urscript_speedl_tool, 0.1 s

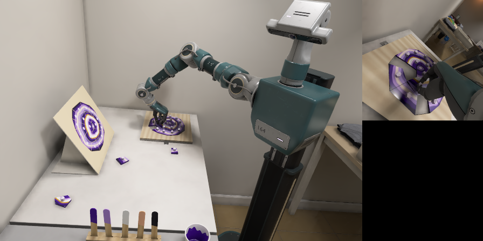R -50 679 1238, 0 100 0, 99 0 17, 1, tips 15 35 124, 16 58 125, 7 45 63, -10 43 56, -22 42 51. Base. Camera 1512, 5 47 88, 99 -10 0

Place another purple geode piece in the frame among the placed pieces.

speedl(in_tool([-0.006, 0.000, -0.015, 0.00, 0.00, 0.00]), a=5)
rq_move(255)
set_thumb([-0.011, -0.095, 0.032])
set_index([-0.021, 0.116, 0.043])
set_middle([0.000, 0.000, 0.000])
set_ring([0.000, 0.000, 0.000])
set_little([0.000, 0.000, 0.000])
set_base([0.000, 0.000, 0.00])
